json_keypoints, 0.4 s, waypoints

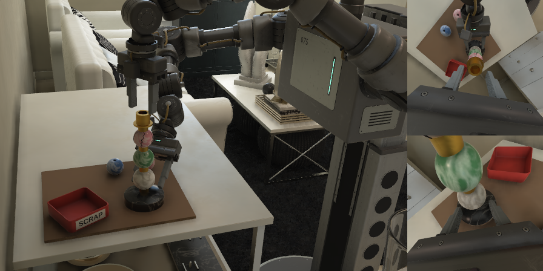R 591 -9 855, 47 60 -64, 78 -62 0, 62. L 608 10 1077, 0 0 -100, -57 82 0, 50. Base. Camera 852 989 1483, -34 -83 -43, -93 36 4
{"right": {"points": [534.2, -81.3, 932.0, 559.2, 16.0, 854.7, 623.2, -34.8, 854.6]}, "left": {"points": [607.5, 9.9, 1196.6, 588.0, 38.9, 1076.6, 627.8, -19.0, 1076.7]}, "base": [0.0, 0.0, 0.000]}

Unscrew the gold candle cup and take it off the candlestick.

{"right": {"points": [535.2, -79.4, 924.3, 559.8, 17.8, 846.7, 624.0, -32.9, 846.6]}, "left": {"points": [606.8, 8.1, 1168.6, 587.7, 37.3, 1048.6, 626.7, -21.2, 1048.7]}, "base": [-0.1, 0.0, 0.000]}
